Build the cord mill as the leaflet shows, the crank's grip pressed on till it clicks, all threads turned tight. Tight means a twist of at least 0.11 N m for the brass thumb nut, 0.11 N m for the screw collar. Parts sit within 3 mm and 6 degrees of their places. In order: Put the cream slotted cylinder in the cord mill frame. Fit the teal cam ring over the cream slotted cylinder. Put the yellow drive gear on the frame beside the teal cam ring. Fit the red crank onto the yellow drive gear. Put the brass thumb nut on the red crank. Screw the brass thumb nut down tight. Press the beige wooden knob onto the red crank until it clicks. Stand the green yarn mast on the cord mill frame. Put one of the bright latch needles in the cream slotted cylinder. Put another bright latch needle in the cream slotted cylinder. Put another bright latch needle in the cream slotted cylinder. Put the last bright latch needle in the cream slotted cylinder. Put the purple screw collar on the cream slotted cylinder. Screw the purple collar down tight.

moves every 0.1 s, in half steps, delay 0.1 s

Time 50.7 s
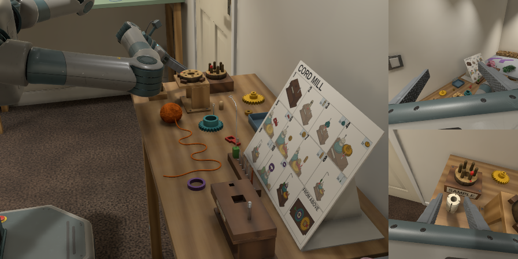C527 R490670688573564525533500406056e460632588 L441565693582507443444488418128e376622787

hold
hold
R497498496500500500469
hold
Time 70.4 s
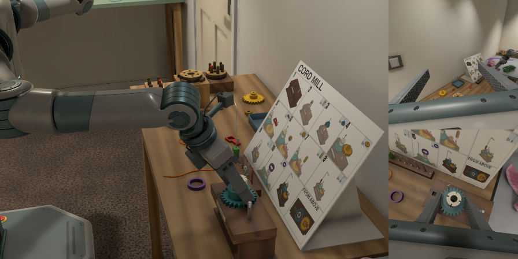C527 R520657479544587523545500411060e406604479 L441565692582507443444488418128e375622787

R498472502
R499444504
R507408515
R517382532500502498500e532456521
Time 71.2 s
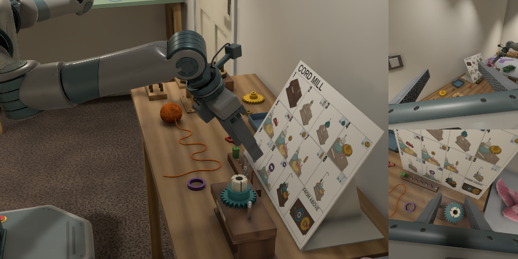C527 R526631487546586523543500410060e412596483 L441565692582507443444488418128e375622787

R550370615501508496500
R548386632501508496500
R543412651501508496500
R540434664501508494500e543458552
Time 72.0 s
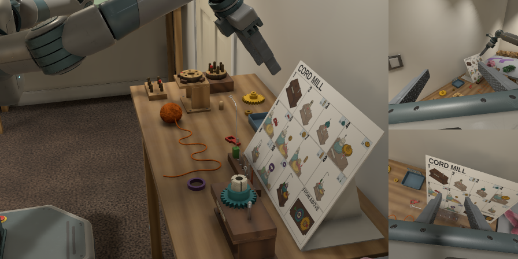C527 R540604532552583519535499406060e427579499 L441565692582507443444488418128e375622787

R526486680503506495500
R526490680503506493500e554468582
R524496680501506496500
R524500680501508494500
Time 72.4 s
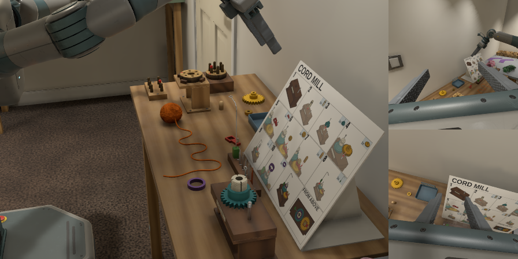C527 R545602561555582518531500405060e435575510 L441565692582507443444488418128e375622787

R522506681501508496500
R522512679503508493500
R522516679503506495500
R519520677503506493500e549488626
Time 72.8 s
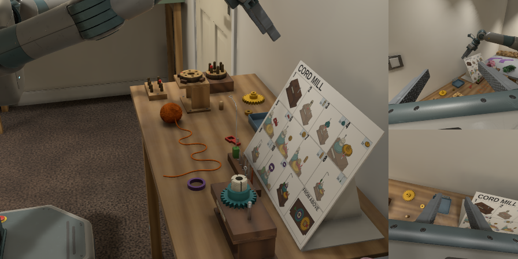C527 R549603589557580516527500404060e443570526 L441565692582507443444488418128e375622787

R517532676501506496500
R513544672501508494500
R509564663501508494500
R503586652501508494500
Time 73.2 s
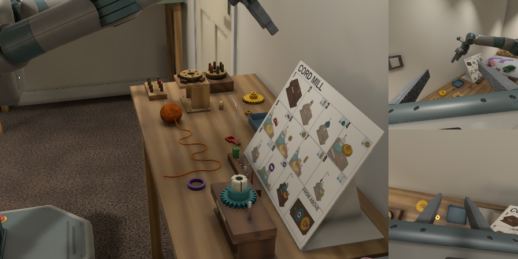C527 R552609618560579514523500403060e451569546 L441565693582507443444488418128e375622787

R496610633503508493500
R489628615503508493500
R484644596503508493500e528558570
R481654580501506494500e525562565
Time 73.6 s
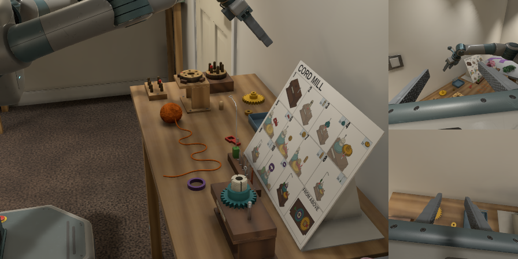C527 R552627639563577512518500402060e456574562 L441565693582507443444488418128e375622787

R477660571501506496500
R476658563501506496500
R478646552
R482628539501504496500
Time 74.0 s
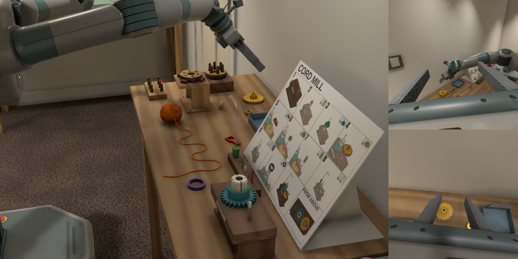C527 R549652651565575509515500401060e460584572 L441565693582507443444488418128e375622787

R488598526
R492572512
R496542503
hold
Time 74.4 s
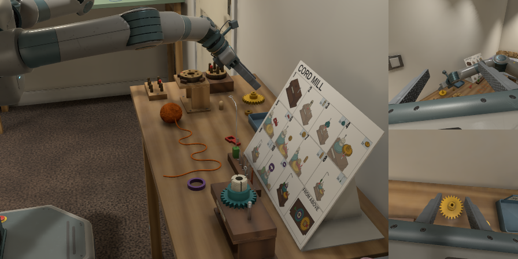C527 R547668655567574509513500401060e462594577 L441565693582507443444488418128e375622787

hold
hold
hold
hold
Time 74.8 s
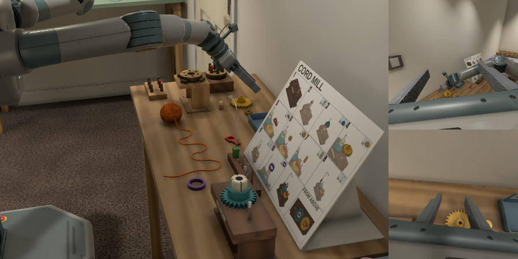C527 R547670655567574509513500401060e462596578 L441565693582507443444488418128e375622787

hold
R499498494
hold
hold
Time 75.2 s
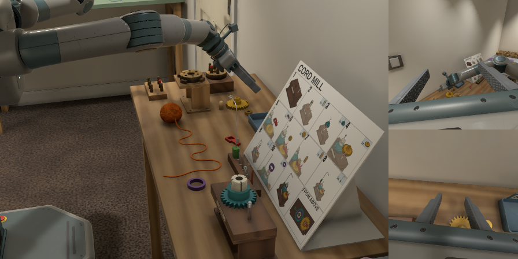C527 R547670655566574509513500401060e462596578 L441565693582507443444488418128e375622787

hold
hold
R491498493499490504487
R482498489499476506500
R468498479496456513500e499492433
